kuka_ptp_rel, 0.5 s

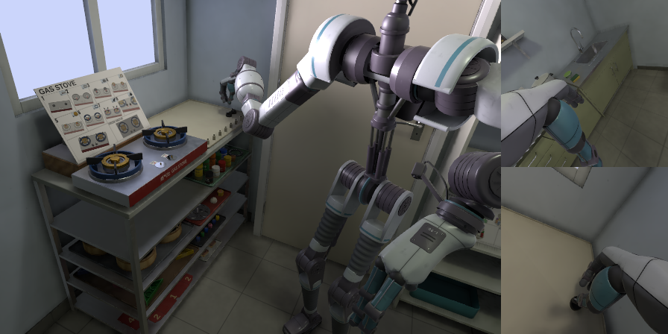R joints 23 34 109 88 -3 -84 -33, -52 -995 108, 1 0 -100, 15 -99 0, 16, tips 22 40 153, 30 76 155, 5 76 154. L joints 69 92 -63 131 61 -58 47, 519 422 292, 0 0 -100, -100 0 0, 119, tips 22 14 152, 30 -130 154, 6 -130 154. Torso joints 551. Base. Camera 956 575 755, -53 -68 -50, -81 58 7

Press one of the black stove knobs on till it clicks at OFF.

R: PTP_REL {A1 -1.69, A2 0.55, A3 1.96, A4 -3.12, A5 1.20, A6 1.79, A7 -1.29}
R: GRIP(16.4)
L: PTP_REL {A1 0.02, A2 0.09, A3 0.01, A4 0.15, A5 -0.04, A6 -0.02, A7 0.09}
